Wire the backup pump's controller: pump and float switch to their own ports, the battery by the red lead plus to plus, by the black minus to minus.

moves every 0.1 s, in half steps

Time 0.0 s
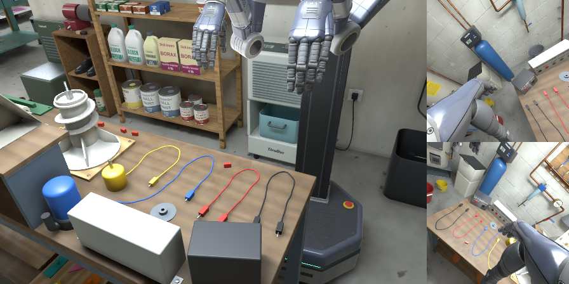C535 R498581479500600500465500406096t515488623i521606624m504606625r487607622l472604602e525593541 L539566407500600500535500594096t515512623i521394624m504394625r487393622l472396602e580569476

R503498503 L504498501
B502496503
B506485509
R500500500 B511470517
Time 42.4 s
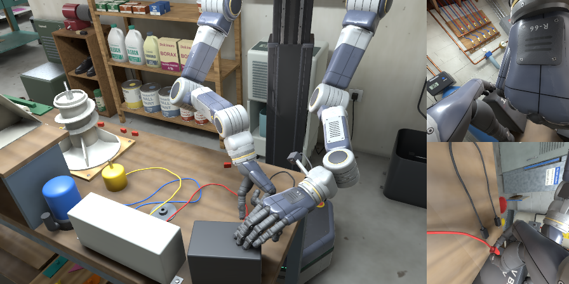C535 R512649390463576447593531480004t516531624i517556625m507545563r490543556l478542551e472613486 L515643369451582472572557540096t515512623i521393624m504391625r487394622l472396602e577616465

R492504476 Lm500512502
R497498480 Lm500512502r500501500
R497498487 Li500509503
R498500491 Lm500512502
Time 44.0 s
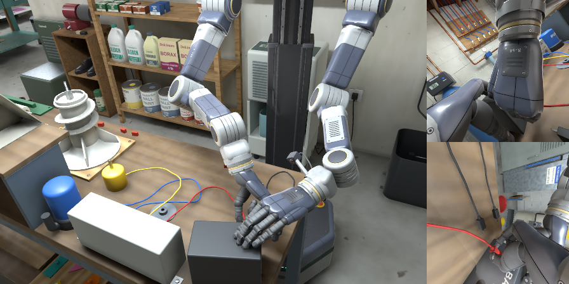C535 R510650381465577446594530482003t516533624i517556625m507545563r490543556l478541551e473609480 L515642369451582472572557540096t515512623i521394624m503393625r487393622l472396602e577616465

R486494483496500475500t504533484
R482494484494502469500
R478496482494502466500 Li500509503
R478498482493502465500 Lm501515502
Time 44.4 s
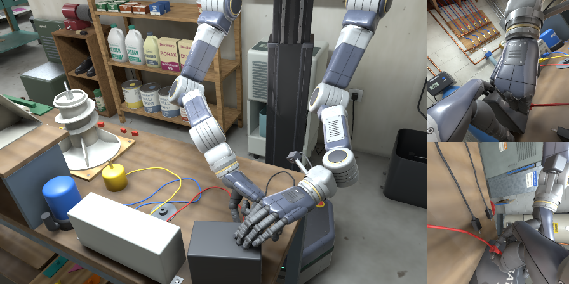C535 R509649381485582445598506482002t517533623i517556625m507545563r490543556l478541551e472611483 L515642369451582472572557540096t515512623i521395624m503393626r487393622l472396602e577616465

R480498480491502466500t502532485i506466480
R478498479491502466500
R478500479493504468500
R481500482494504479500 Lm500515501
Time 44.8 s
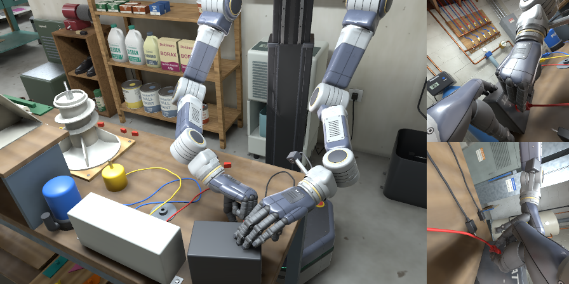C535 R508649380505582442597481482002t517533623i517556625m507545563r490543556l478541551e473614486 L515642369451582472572557540096t515512623i521395624m504393626r487393622l472396602e577616465

hold
hold
hold
R495498494498502501500t501517494i503481492 L502508503
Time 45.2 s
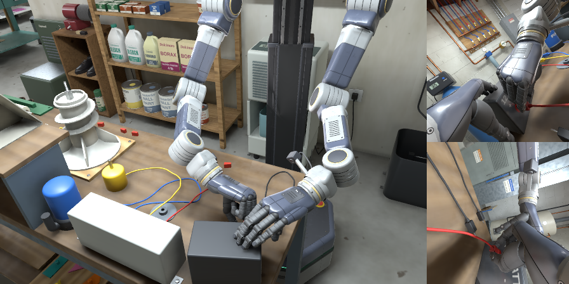C535 R508649380506581442596480482003t517533623i518556625m507545563r490543556l478541551e474614486 L515642369451583472572556540096t515512623i521395625m504394625r487393622l472396602e577616465

R502500503500500500500t499500500i500499500 L502484503i500508502
R505500506t500499500i498501500 L502454503502500496500
R506498511501500502500t499498500i494503500e494498505 L504426505500500500500i501502501m500507501
R506484511t500497499i498503499 L502414506498500501500i501492498m500493500
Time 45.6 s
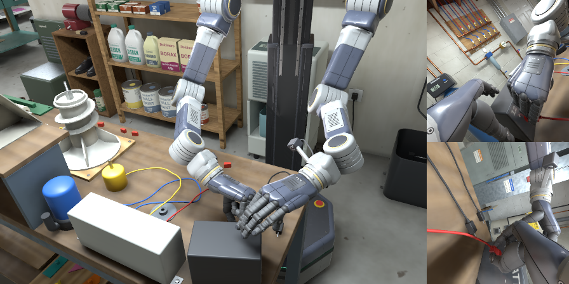C535 R508649380506581442596480482007t517530624i518559626m507545563r490543556l478541551e473615488 L515631368452583473573555541092t515512623i521404627m504407627r487393622l472396602e576616465

R505470514500502503500t500493500i499509499m500499503r500499502l500500501 L502422506497500502500i500489497m500488499
R508460524501506507500t499486500i498515499m500499506r500498504l501497503 L501444502m500489498
R517454538501510512500t499490501i498513500r500499503l501498505 L500462500
R531468559502512516500t499495500i498507500m499500506r500499506l501499503 L503480500i500498499m500497499
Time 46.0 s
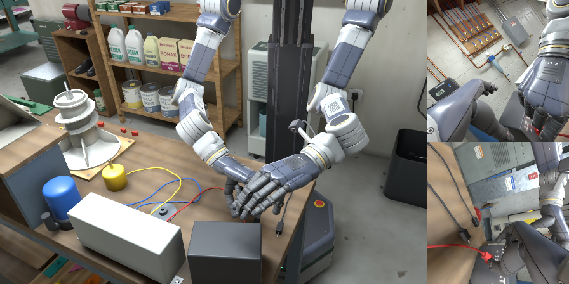C535 R511640387497582443596487477026t516518624i516573625m507544569r490541560l478539555e472616492 L515620369451583472573556540096t515512623i521395624m504395625r487393622l472396602e575614463

R542490574505516519500t499500500m499500505l501500502
R541514569504516518500m500500504r500499505l500500502 Lm500499500
R533532555504514515500r500500502l500500502
R523536536503508510500m500500501r500500502
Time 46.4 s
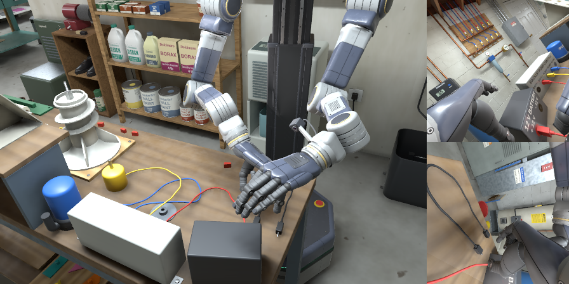C535 R518644401481582446594499466025t515519624i515574625m506544573r490540565l478539557e479623503 L515620369451583472572556540096t515512623i521398625m504393625r487393622l472396602e575614463

R512530519m500500501l501500502 L500500500
R505516509
Rl500500502
Rl500500501
hold
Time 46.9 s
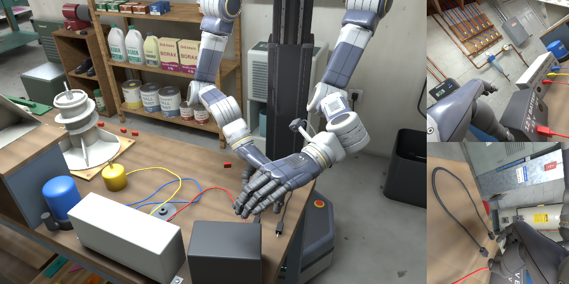C535 R519647402480582446594500466025t515519624i515574625m506543574r490540566l478539559e482625507 L515620369451583472572556540096t515512623i521398625m504393625r487393622l472396602e575614463

R500502500t500503500i500497500
R498516491500502500500t500504500i500496500
R495530481498504501500t500504500i500496500
R496538478t500503500i500496500
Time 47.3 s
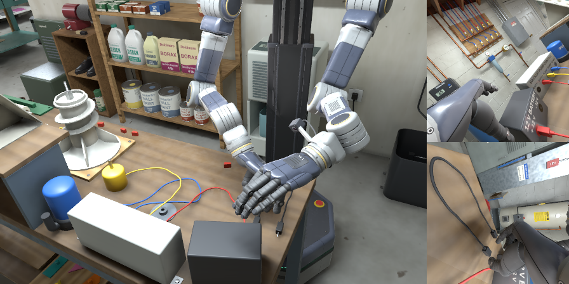C535 R518652399479582446593500464020t515522624i515570625m506543574r490540566l479539559e482624506 L515620369451583472572556540096t515512623i521398625m504393625r487393622l472396602e575614463

R495542481500502500500t500503500i500496500
R496534488500502500500t500503500i500496500
R499522496t500503500i500496500
R500510500t500503500i500496500
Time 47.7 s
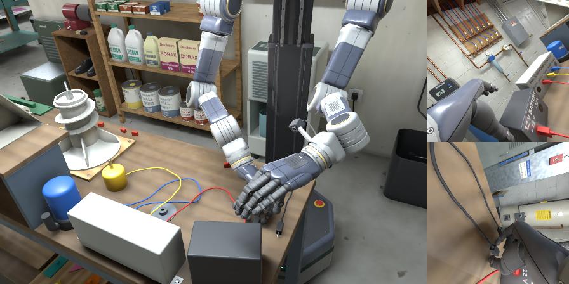C535 R518659397479582447593500463014t516526624i516566625m506543574r490540566l479539559e482624504 L515620369451583472572556540096t515512623i521398625m504393625r487393622l472396602e575614463

Rt500503500i500496500
Rt500503500i500496500
R501500502t499503500i500496500
Rt499503500i500496500
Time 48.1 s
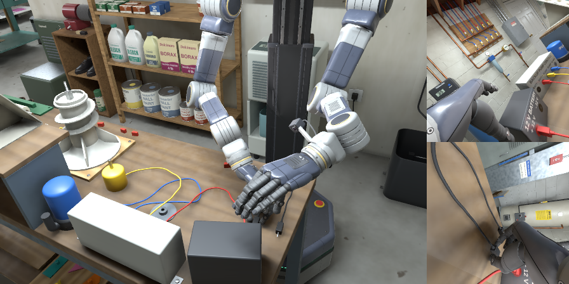C535 R517659397479582447593500463008t515529624i516561625m506543574r490540566l479539559e482624504 L515620369451583472572556540096t515512623i521398625m504393625r487393622l472396602e575614463

Rt499504500i500496500
Rt500504500i501495500
Rt500504500i500495500
Rt501503499i501496498
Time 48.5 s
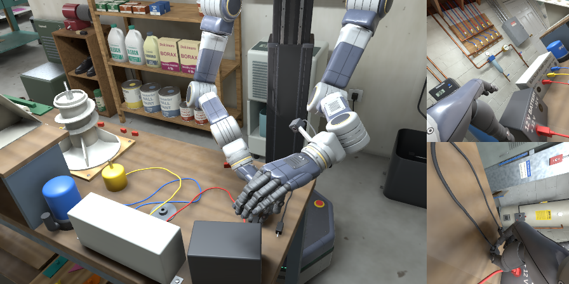C535 R518659397479582447593500463005t515531625i516559626m506544574r490540566l479539559e482624504 L515620369451583472572556540096t515512623i521398625m504393625r487393622l472396602e575614463

R500498503t501509497i502490496m500500498r500500498l500500498
R501490502t502514495i503486494m500500497r500500497l501500497
R501480502t501509497i501492497m500500497
R501468502t500506498i500494498m500500497r500500497l501501497
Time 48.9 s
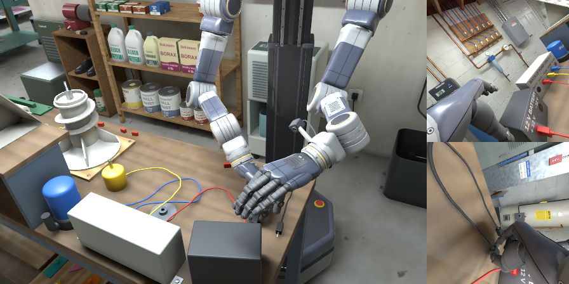C535 R517656397479582447593500463004t515532624i516558625m507544571r490540563l479539557e482624504 L515620369451583472572556540096t515512623i521398625m504393625r487393622l472396602e575614463

R501458502m500500497r500500497
R501462502t501506499m500500497l500500498
R501472502m500500497r500500497l500500498
R501484502
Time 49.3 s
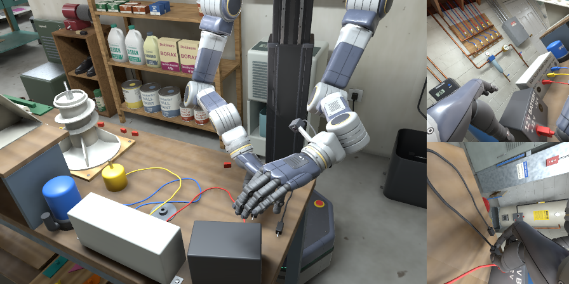C535 R517649397479582447593500463004t515532624i516558625m507544568r490540560l479540554e481623502 L515620369451583472572556540096t515512623i521398625m504393625r487393622l472396602e575614463

Rm500500497r500501497l500501498
hold
hold
R489488499m500501498r499501499l500501499e487494493
R475476494500502500500e479490489
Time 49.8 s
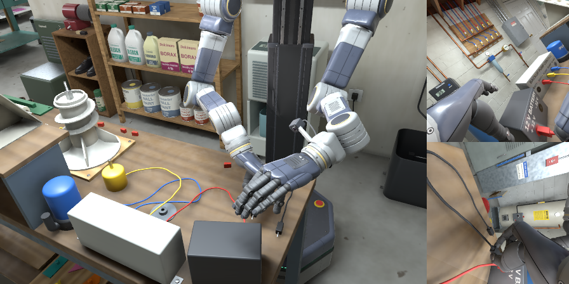C535 R516648396478582447593500463004t515532624i516558625m507544565r490541557l478541552e479623502 L515620369451583472572556540096t515512623i521398625m504393625r487393622l472396602e575614463

R456472489501504502500
R441474485502508506500
R428482482503510508500
R418492480505510506500
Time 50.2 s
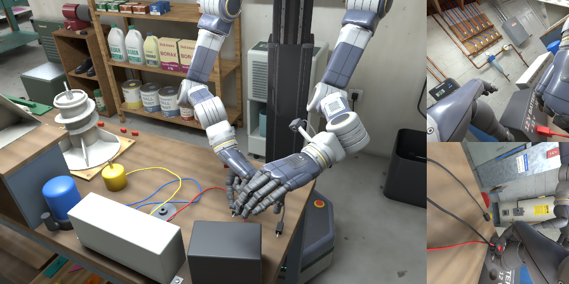C535 R506643394474582449591503459005t515532624i516558625m507545564r490542557l478541551e474620499 L515620369451583472572556540096t515512623i521398625m504393625r487393622l472396602e575614463

R417496478504510505500
R420498479502510506500
R430504478502508506500
R443506479502508506500
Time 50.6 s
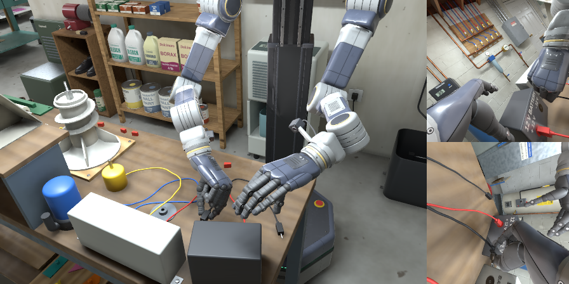C535 R487643389467582453588508453005t515532624i516558625m507545564r490542557l478541551e469616495 L515620369451583472572556540096t515512623i521398625m504393625r487393622l472396602e575614463

R461508482
R477508487
R491504495
hold
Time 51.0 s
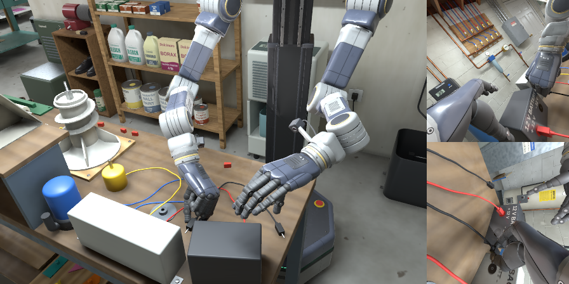C535 R479645385464582455586510450005t515532624i516558625m507545564r490542557l478541551e468614493 L515620369451583472572556540096t515512623i521398625m504393625r487393622l472396602e575614463

hold
R494506505
R482514506
R475518507
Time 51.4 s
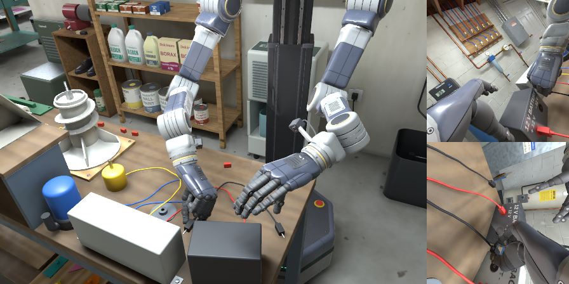C535 R477647385464582455586510450005t515532624i516558625m507545564r490542557l478541551e468615494 L515620369451583472572556540096t515512623i521398625m504393625r487393622l472396602e575614463

R474518505
R480512498
R487504490
R493498491
